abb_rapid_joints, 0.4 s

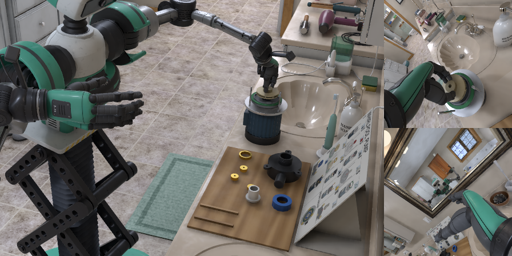R joints 20 51 40 117 -80 67 -111, 426 -334 585, 31 95 -4, 95 -31 6, 96, tips 15 -12 123, 21 106 124, 4 106 125, -13 107 122, -28 104 102. L joints 86 88 -88 101 54 -95 107, 403 571 209, -1 0 -100, 6 -100 0, 29, tips 16 -24 124, 23 -68 125, 6 -68 126, -10 -40 66, -22 -39 59. Torso joints 284. Base. Camera 1015 -1107 1077, -41 75 -51, 87 50 4
T_ROB_R: MoveAbsJ [20.3,51.4,39.6,116.8,-80.1,67.3,-111.5], vmax, fine, tool0;
T_ROB_R: g_MoveTo 96.0;
T_ROB_R: Set_thumb [14.9,-12.0,123.1];
T_ROB_R: Set_index [21.1,105.6,124.2];
T_ROB_R: Set_middle [3.9,106.3,125.3];
T_ROB_R: Set_ring [-12.5,106.7,121.6];
T_ROB_R: Set_little [-28.1,104.4,102.2];
T_ROB_L: MoveAbsJ [86.5,88.2,-87.9,101.2,53.5,-95.4,106.5], vmax, fine, tool0;
T_ROB_L: g_MoveTo 28.7;
T_ROB_L: Set_thumb [15.7,-24.4,124.3];
T_ROB_L: Set_index [23.4,-68.3,125.2];
T_ROB_L: Set_middle [6.2,-67.9,125.7];
T_ROB_L: Set_ring [-9.7,-39.8,65.8];
T_ROB_L: Set_little [-21.6,-39.5,59.2];
Set_torso [283.8];
Set_base [0.0,0.0,0.0];

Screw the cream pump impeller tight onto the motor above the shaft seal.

T_ROB_R: MoveAbsJ [20.3,51.3,39.6,116.8,-80.1,67.3,-111.5], vmax, fine, tool0;
T_ROB_L: MoveAbsJ [89.9,103.7,-92.6,109.0,58.3,-60.9,58.1], vmax, fine, tool0;
T_ROB_L: g_MoveTo 11.8;
T_ROB_L: Set_thumb [16.4,-40.0,120.3];
T_ROB_L: Set_index [22.6,-61.0,123.5];
T_ROB_L: Set_middle [6.1,-59.4,123.0];
T_ROB_L: Set_ring [-9.7,-39.8,62.8];
T_ROB_L: Set_little [-20.6,-39.5,56.2];
